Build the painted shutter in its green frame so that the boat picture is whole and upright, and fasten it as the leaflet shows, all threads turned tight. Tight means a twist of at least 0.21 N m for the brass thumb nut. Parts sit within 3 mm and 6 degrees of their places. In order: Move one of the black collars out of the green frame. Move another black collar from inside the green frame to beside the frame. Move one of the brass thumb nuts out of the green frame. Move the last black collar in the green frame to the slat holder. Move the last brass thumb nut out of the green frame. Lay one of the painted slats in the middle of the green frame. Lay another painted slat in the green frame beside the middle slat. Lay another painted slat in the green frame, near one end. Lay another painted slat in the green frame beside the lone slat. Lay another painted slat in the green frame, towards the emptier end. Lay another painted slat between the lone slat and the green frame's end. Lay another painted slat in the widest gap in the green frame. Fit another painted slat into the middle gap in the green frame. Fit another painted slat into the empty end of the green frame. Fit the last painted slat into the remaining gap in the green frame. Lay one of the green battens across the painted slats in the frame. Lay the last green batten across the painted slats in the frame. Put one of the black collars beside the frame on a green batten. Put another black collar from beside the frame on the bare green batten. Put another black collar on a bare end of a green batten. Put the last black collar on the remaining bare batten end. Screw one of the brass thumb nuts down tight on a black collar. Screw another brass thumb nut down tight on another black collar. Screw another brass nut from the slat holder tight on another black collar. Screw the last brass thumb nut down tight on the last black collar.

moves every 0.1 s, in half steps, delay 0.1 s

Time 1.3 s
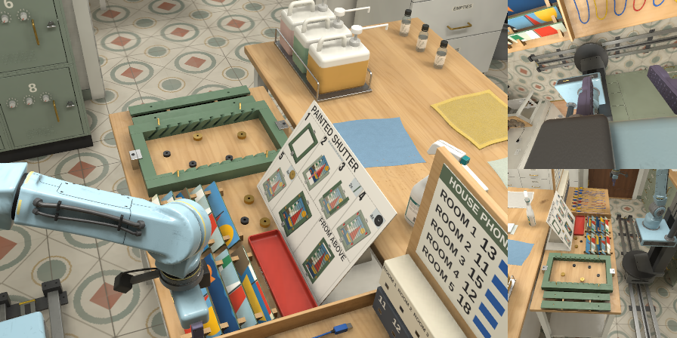C543 R473712390500600500536500407072e392647391

hold
B500502500
B500507500
B500513500
B501520500
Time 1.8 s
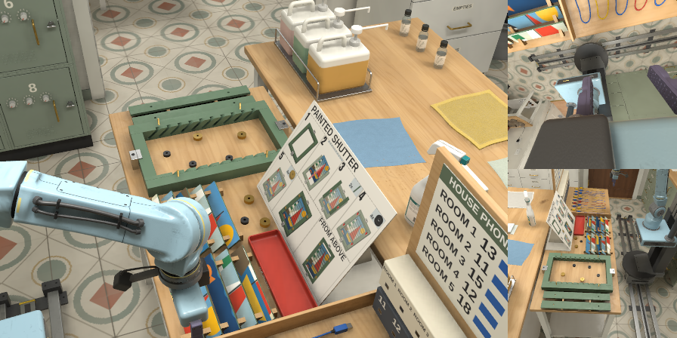C543 R472712392500600500536500407072e392647392

B501527500
B501534500
B501539500
B501544500
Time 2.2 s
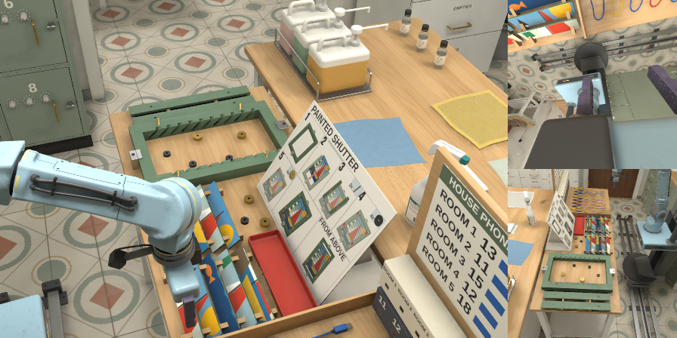C543 R468712404500600500536500407072e388647402

B501549500
B501554500
B502558500
B502561500
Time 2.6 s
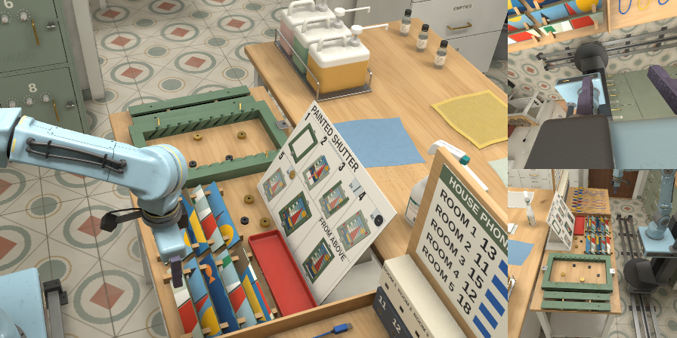C543 R461712425500600500536500407072e381647422

B502563500
B502567500
B501569500
B502568500
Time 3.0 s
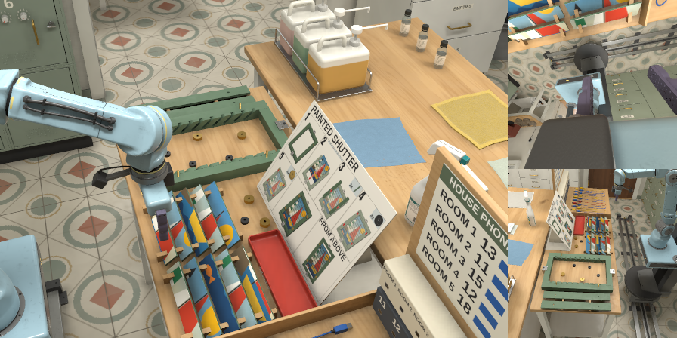C543 R450712456500600500536500407072e369647456

B503569500
B501569500
B501568500
B502566500
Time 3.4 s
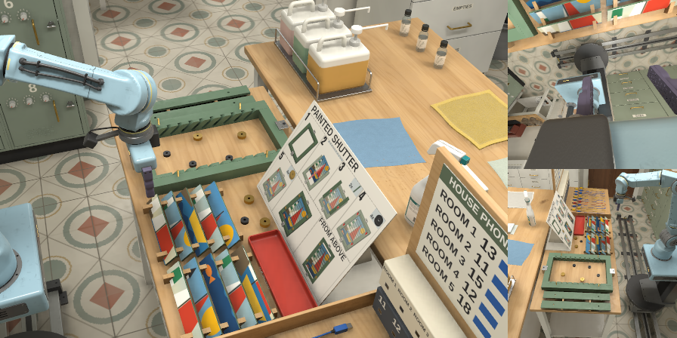C543 R439712485500600500536500407072e359647485

B502563500
B502562500
B502559500
B501553500
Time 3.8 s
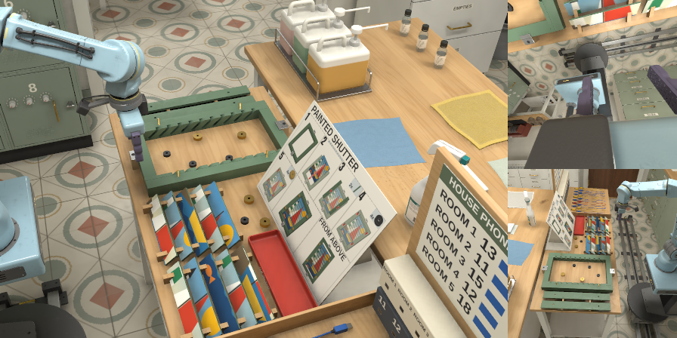C543 R431712511500600500536500407072e350647511

B501549500
B502544500
B501540500
B500533500
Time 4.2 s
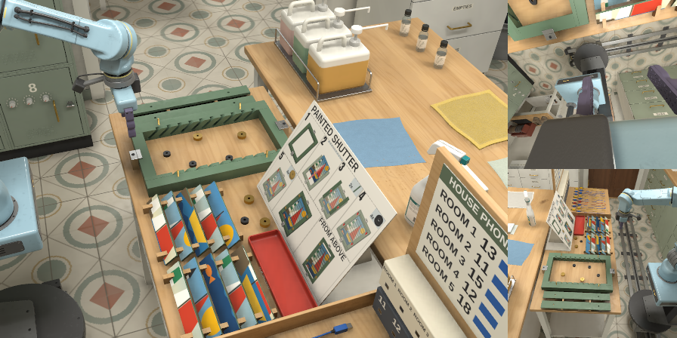C543 R425713528500600500536500407072e345647526

B501526500
B501520500
B500514500
B500507500
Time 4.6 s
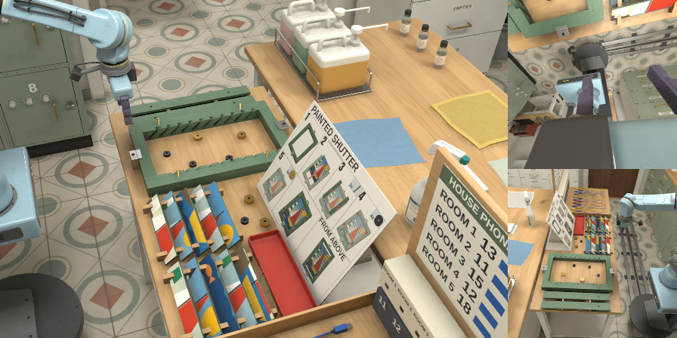C543 R421712539500600500536500407072e340647539

hold
hold
hold
hold
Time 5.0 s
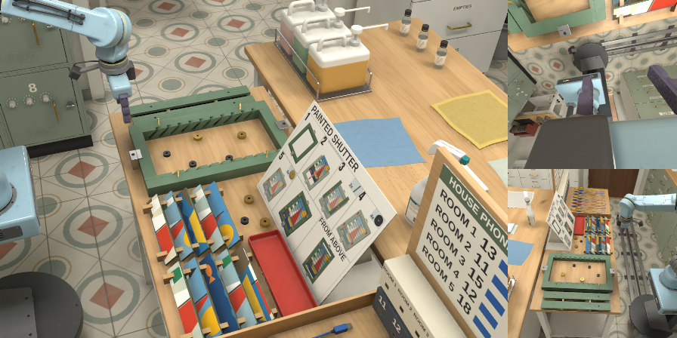C543 R421712539500600500536500407072e340647539

E498500
E481497
E452493
E420489
E397486
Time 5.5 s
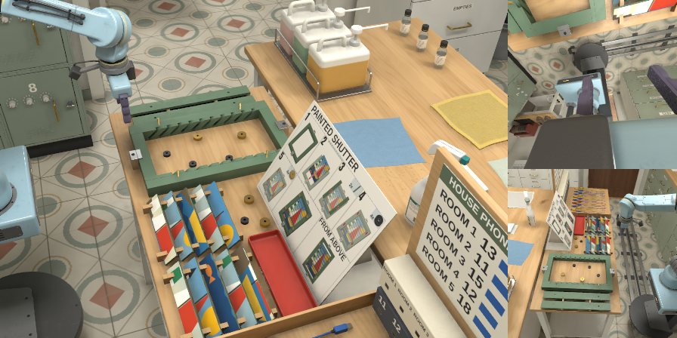C543 R421712539500600500536500407072e340647539

E391485
E406487
E437491
hold
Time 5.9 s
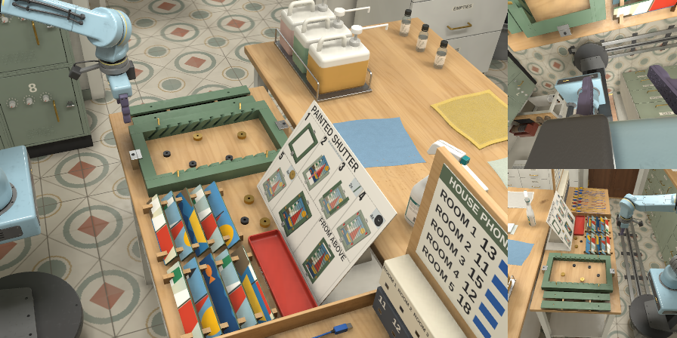C543 R421712539500600500536500407072e340647539

hold
hold
hold
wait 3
R500504500
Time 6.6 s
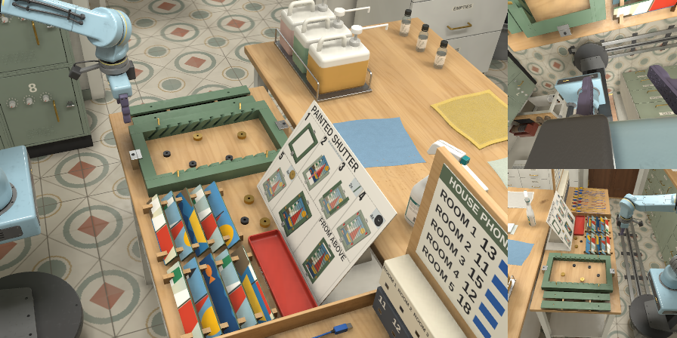C543 R421712539500600500536500407072e340647539

R500514500e500514500
R500526500e500528500
R500534500e500538500
R500544500e500542500
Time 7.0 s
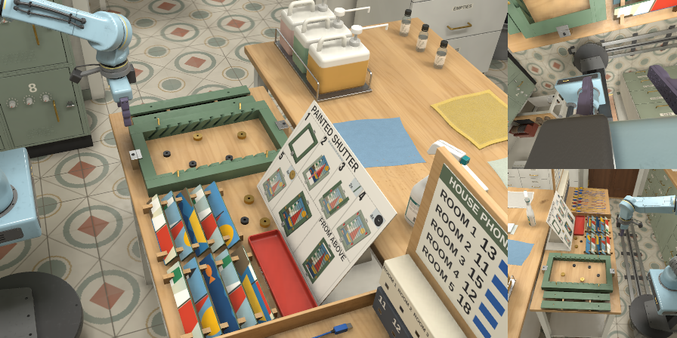C543 R421717539500600500536500407072e340652539

R500552500e502542500
R500550500e502540502
R500540500e500540500
R500538500e500540500
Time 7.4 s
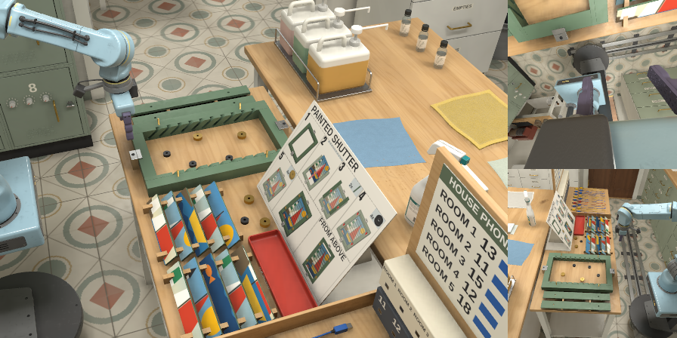C543 R421726539500600500536500407072e340659540

R500540500e500540500
R500542500e500540500
R500538500e500540500
R500538500e500540500
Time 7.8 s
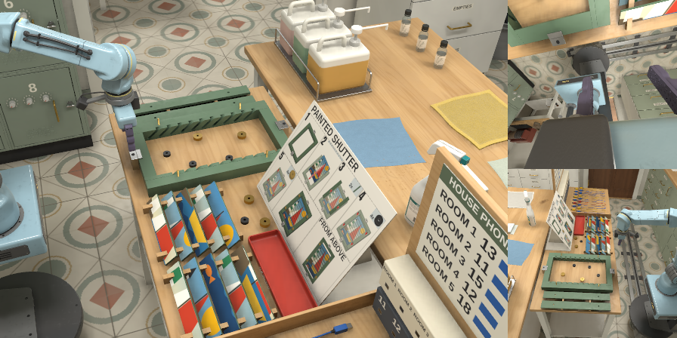C543 R421736539500600500536500407072e340670540

R500540500e500540500
R500542500e500540500
R500540500e500540500
R500538500e500540500
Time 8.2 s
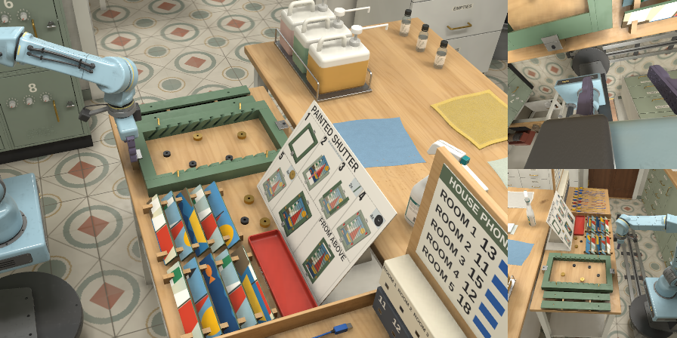C543 R421745539500600500536500407072e340679540

R500538500e500540500
R500540500e500540500
R500538500e500540498
R500536500e498540498
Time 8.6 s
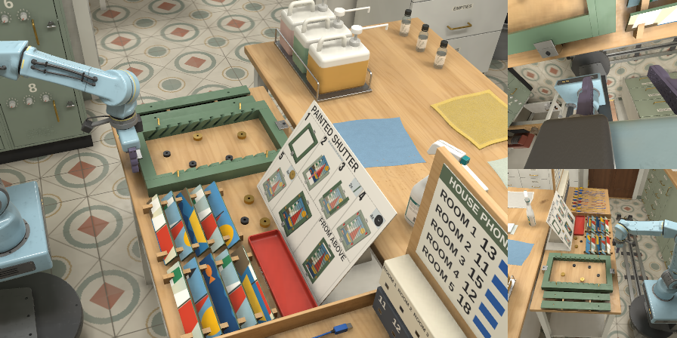C543 R421753539500600500536500407072e340685540

R500530500e498540498
R500520500e498532500
R500510500
hold
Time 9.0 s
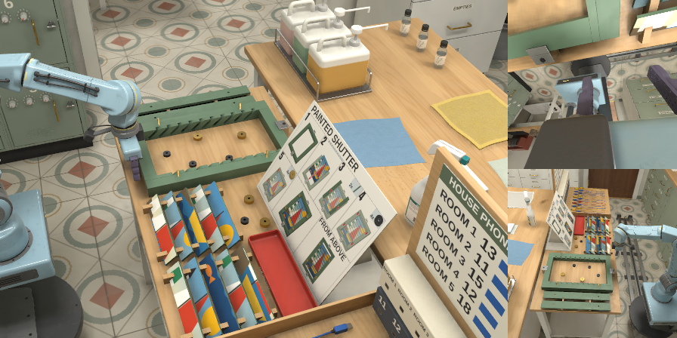C543 R421760539500600500536500407072e340694539

hold
hold
hold
R514520534500500500460
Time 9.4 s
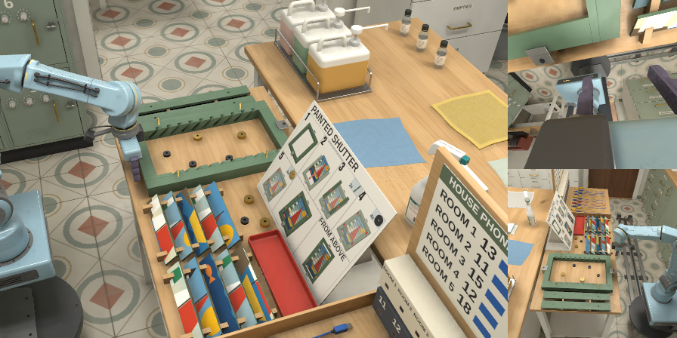C543 R421760539500600500536500407072e340694539

R530536570500502500460
R536544585500502500461
R536542583
R536542581500502500500
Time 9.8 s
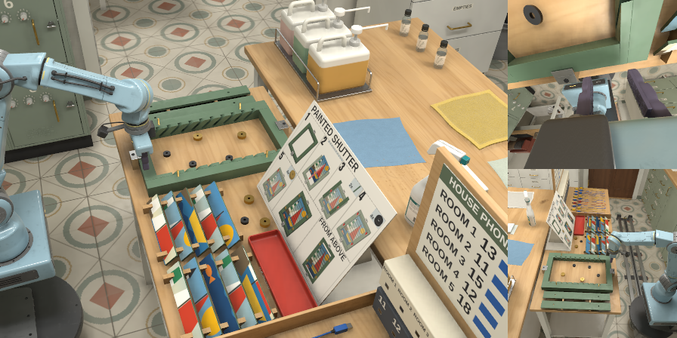C543 R427767553500600500535500406040e346696546

R534542582
R533540578
R532538572
R523530555502502500500
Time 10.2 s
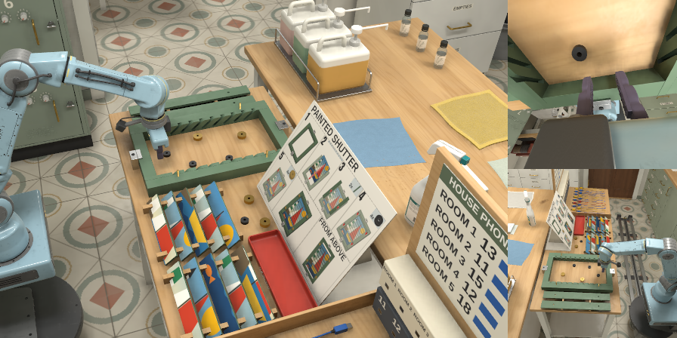C543 R435777573500600499534500406031e358703558

R514518534
R507506515
R503502506
hold
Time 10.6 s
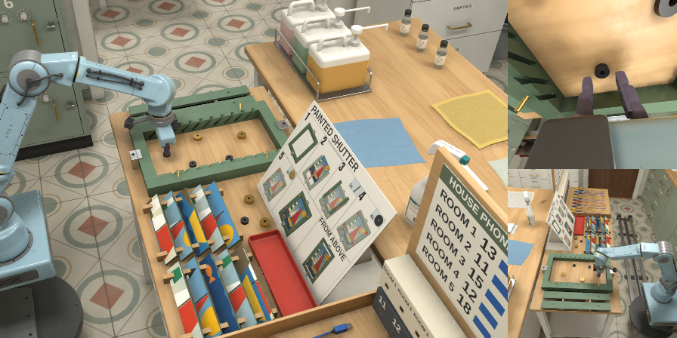C543 R437780577500600500534500406031e360705561

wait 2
R502514498498500500500
R504528497
R504522497
R503508495
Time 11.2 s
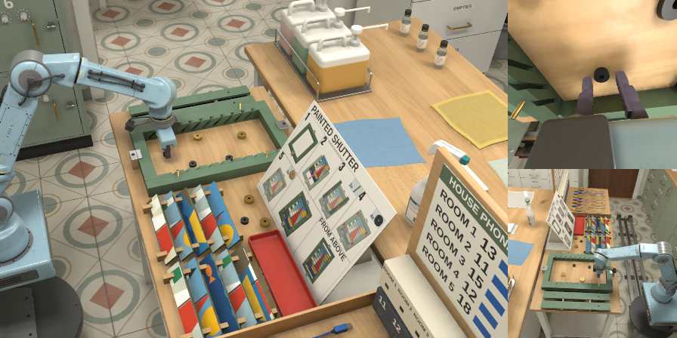C543 R438783577500600499534499406031e361706562

R502502498
hold
hold
hold
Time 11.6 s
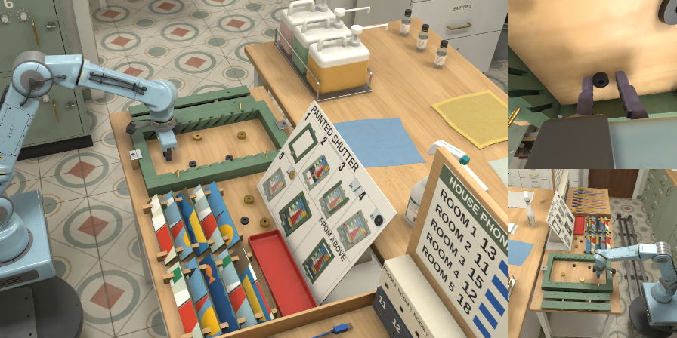C543 R438784577500600499534500406031e362706562

R500500500500500500469
hold
hold
hold
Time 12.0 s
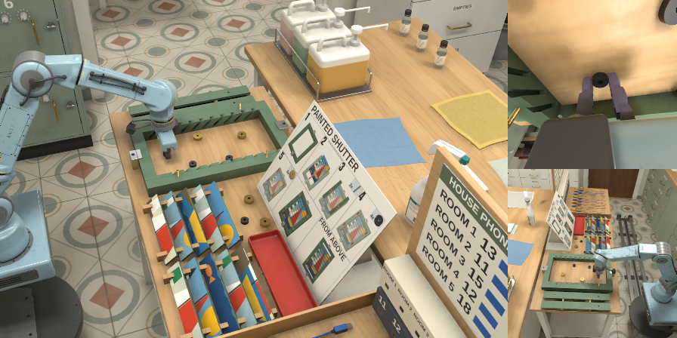C543 R438784577500600499534499406021e362706562

hold
hold
R500488500
R500464500
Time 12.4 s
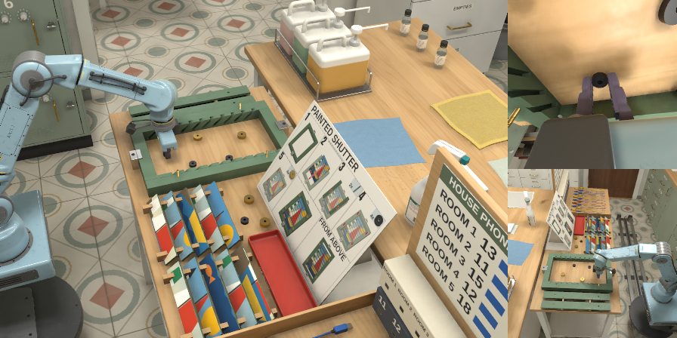C543 R438783577500600499534500406021e362706562

R482448499
R449444500
R423452502
R411472502
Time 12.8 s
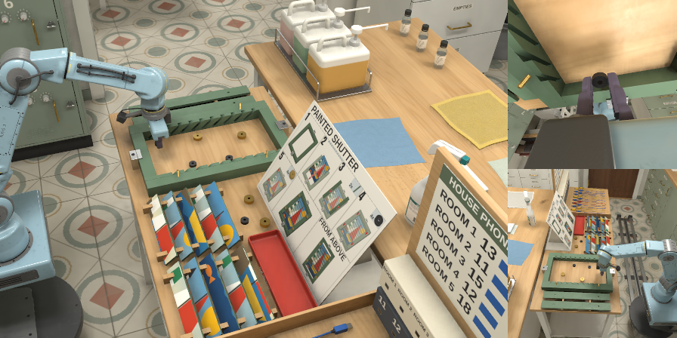C543 R431772577500600500533500406021e355702558

R405492501
R401502502
R425520502
R460542501
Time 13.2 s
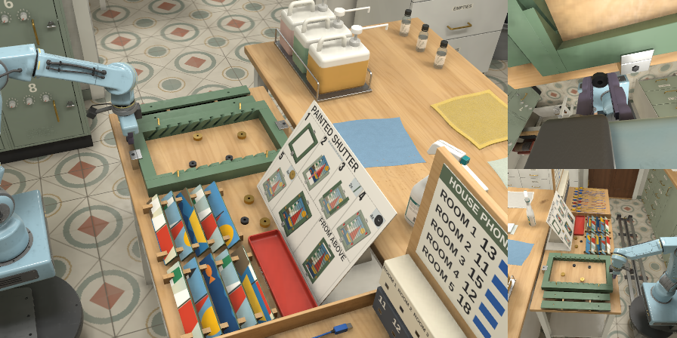C543 R409772577500600500533500406021e337694548

R488554500
R496554501
R498542500
R500524500
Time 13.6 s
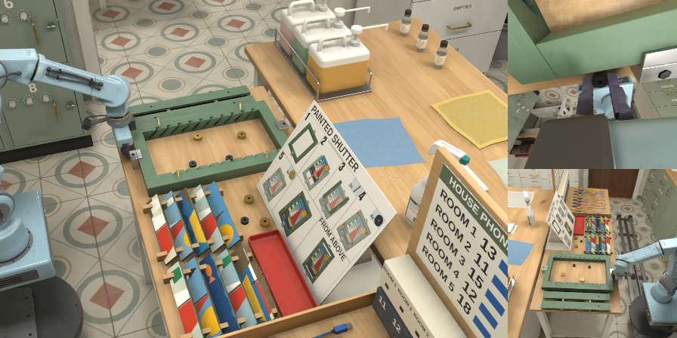C543 R407783577500600499534500406021e339695550

R502508500
hold
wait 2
R500502500500500500510
hold
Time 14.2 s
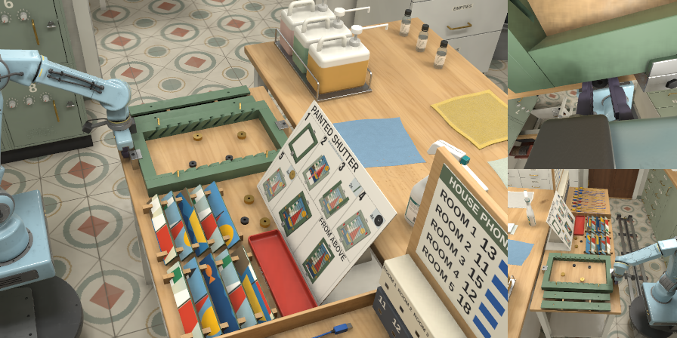C543 R407784577500600500534500406021e339695550

hold
hold
R500488500
R499464504
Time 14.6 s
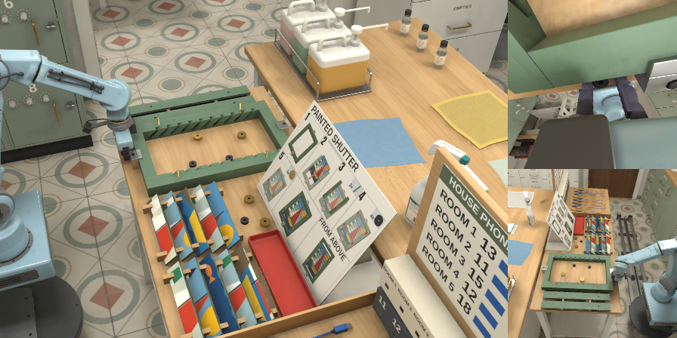C543 R407784577500600500533500406031e340695550

R507444503
R524436496
R549450488
R572478484
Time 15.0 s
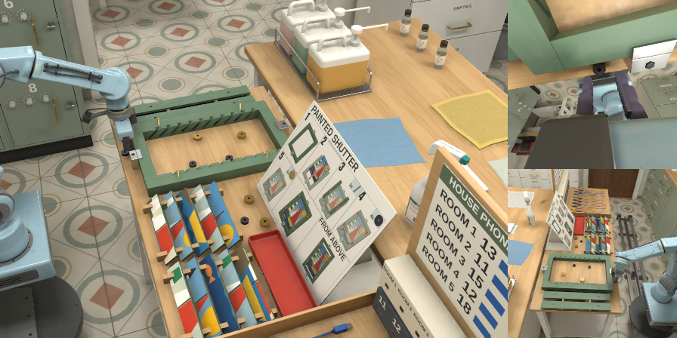C543 R411772577500600500533500406031e339695549

R590496481e562526543
R594502479500502500500
R594500479
R594500479
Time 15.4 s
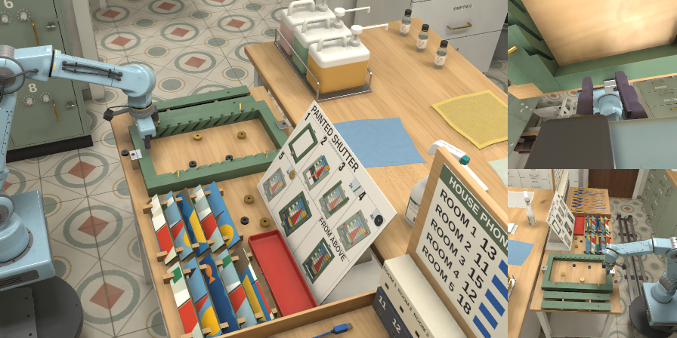C543 R430770573500600499533499406031e354701557

R590500481
R592502479
R584512480500502500500
R564530485
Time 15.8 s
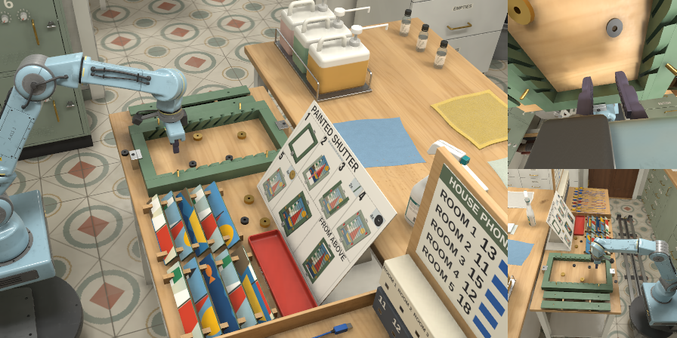C543 R450771568499600499533499405031e371711559

R543540491
R520538497
R502524500
R498512500
